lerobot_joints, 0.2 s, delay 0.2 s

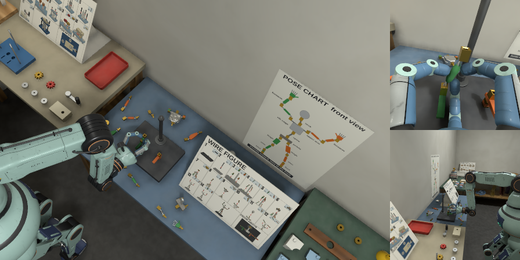R joints 29 81 105 158 101 -73, 515 -211 763, 99 -12 -2, -12 -94 -31, 21, tips 0 -18 133, 17 9 133, -16 9 133. Torso joints 285. Base. Camera 17 -648 2192, 41 18 -89, 56 -82 9
{"j1.pos": 28.8, "j2.pos": 80.5, "j3.pos": 105.2, "j4.pos": 157.5, "j5.pos": 101.3, "j6.pos": -73.0, "grip.pos": 15, "thumb_x.pos": 0.0, "thumb_y.pos": -17.8, "thumb_z.pos": 133.0, "index_x.pos": 16.7, "index_y.pos": 8.7, "index_z.pos": 132.9, "middle_x.pos": -16.3, "middle_y.pos": 9.0, "middle_z.pos": 132.8, "t1.pos": 285.3, "forward.pos": 0.0, "left.pos": 0.0, "turn_left.pos": 0.0}

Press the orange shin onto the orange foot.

{"j1.pos": 29.7, "j2.pos": 80.6, "j3.pos": 107.1, "j4.pos": 156.5, "j5.pos": 103.1, "j6.pos": -74.0, "grip.pos": 13, "thumb_x.pos": 0.0, "thumb_y.pos": -17.3, "thumb_z.pos": 133.3, "index_x.pos": 14.7, "index_y.pos": 8.7, "index_z.pos": 132.9, "middle_x.pos": -14.8, "middle_y.pos": 8.7, "middle_z.pos": 132.7, "t1.pos": 285.3, "forward.pos": 0.0, "left.pos": 0.0, "turn_left.pos": 0.0}
